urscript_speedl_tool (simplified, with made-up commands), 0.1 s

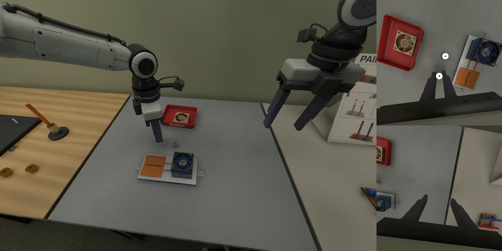R 265 281 279, 0 100 0, 99 0 -11, 74. L -106 386 323, 0 100 0, 31 0 -95, 19. Base. Head -4 46. Camera 428, 0 72 70, 100 0 0

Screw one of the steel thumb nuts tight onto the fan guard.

right: speedl(in_tool([0.000, 0.000, 0.000, 0.00, 0.00, 0.00]), a=5)
right: rq_move(108)
left: speedl(in_tool([0.089, 0.142, -0.143, 0.01, 0.01, -0.35]), a=5)
left: rq_move(255)
set_base([0.000, 0.000, 0.00])
set_head([0.00, 0.00])
